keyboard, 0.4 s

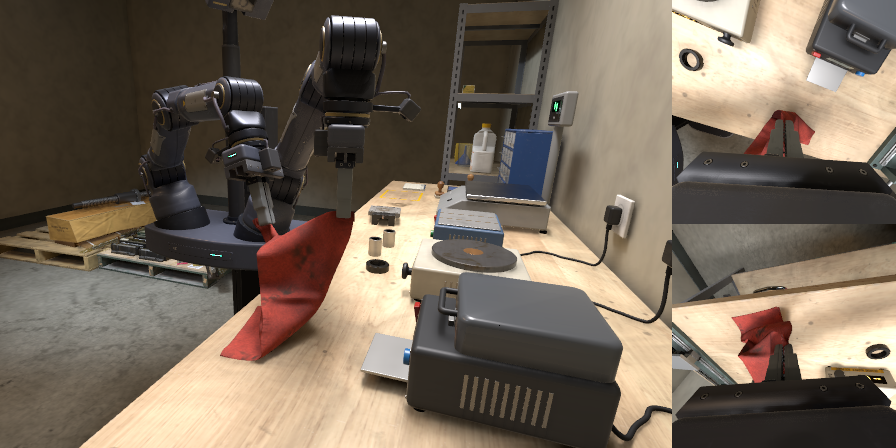R -116 173 644, 27 90 -34, 40 21 89, 2. L 16 130 551, 0 100 -1, -4 -1 -100, 2. Camera 321, 1 27 96, 100 -3 0

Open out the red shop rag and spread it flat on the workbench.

R> a11 r68 w50 k2 q15 j6 x1 L> d34 r50 w55 k1 e6 l1 x2
